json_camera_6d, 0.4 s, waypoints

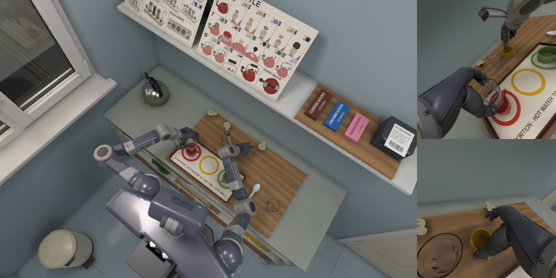R 195 50 1575, -4 7 100, 98 -17 5, 90, tips 15 -6 124, 24 99 126, 6 99 125, -10 40 66, -22 39 59. L -101 23 1505, 11 50 86, -84 51 -19, 61, tips 15 -9 124, 24 -85 126, 6 -84 125, -10 -42 56, -22 -42 51. Base. Camera 2347, 5 -42 -91
{"right": {"position": [0.195, 0.050, 1.575], "rotation": [-0.178, -0.982, 0.064, 0.983, -0.174, 0.053], "gripper": 0.090, "thumb": [0.015, -0.006, 0.124], "index": [0.024, 0.099, 0.126], "middle": [0.006, 0.099, 0.125], "ring": [-0.010, 0.040, 0.066], "little": [-0.022, 0.039, 0.059]}, "left": {"position": [-0.101, 0.023, 1.505], "rotation": [0.532, 0.698, -0.479, -0.839, 0.510, -0.188], "gripper": 0.061, "thumb": [0.015, -0.009, 0.124], "index": [0.024, -0.085, 0.126], "middle": [0.006, -0.084, 0.125], "ring": [-0.010, -0.042, 0.056], "little": [-0.022, -0.042, 0.051]}, "base": [0.000, 0.000, 0.000]}

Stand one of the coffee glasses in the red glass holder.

{"right": {"position": [0.194, 0.051, 1.575], "rotation": [-0.180, -0.982, 0.065, 0.983, -0.176, 0.053], "gripper": 0.090, "thumb": [0.016, -0.006, 0.124], "index": [0.024, 0.099, 0.126], "middle": [0.006, 0.099, 0.125], "ring": [-0.010, 0.040, 0.065], "little": [-0.021, 0.039, 0.060]}, "left": {"position": [-0.104, 0.036, 1.534], "rotation": [0.532, 0.698, -0.479, -0.839, 0.510, -0.189], "gripper": 0.047, "thumb": [0.016, -0.027, 0.123], "index": [0.023, -0.078, 0.125], "middle": [0.006, -0.075, 0.123], "ring": [-0.011, -0.042, 0.056], "little": [-0.021, -0.042, 0.051]}, "base": [0.000, 0.000, 0.000]}
